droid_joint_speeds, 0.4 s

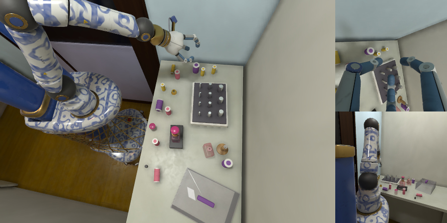R joints -19 14 -1 113 0 8 60, 607 185 239, 67 23 -71, 61 -71 35, 46, tips 0 -31 147, 27 16 146, -27 16 146. Torso joints 525. Base. Camera 578 -327 831, -11 35 -93, 99 3 -10

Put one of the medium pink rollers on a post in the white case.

[-0.17, 0.04, -0.08, 0.59, 0.02, -0.59, 0.00, 0.67, 0.000, 0.000, 0.000, 0.000, 0.000, 0.000, 0.000, 0.000, 0.000, 0.000, 0.000, 0.000, 0.000]
